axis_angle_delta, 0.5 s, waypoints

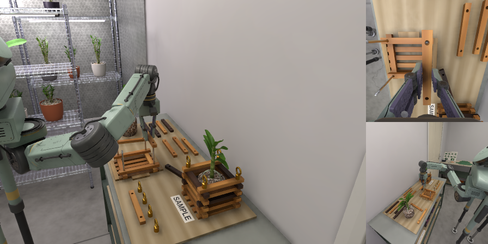R 649 -3 974, 0 0 -100, 100 0 0, 17. Base. Camera 396 -921 1454, 37 84 -41, 92 -39 2

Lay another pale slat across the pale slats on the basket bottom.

position: 0.0 0.0 -6.1; gripper: 0.9
base: 0.0 0.0 0.0
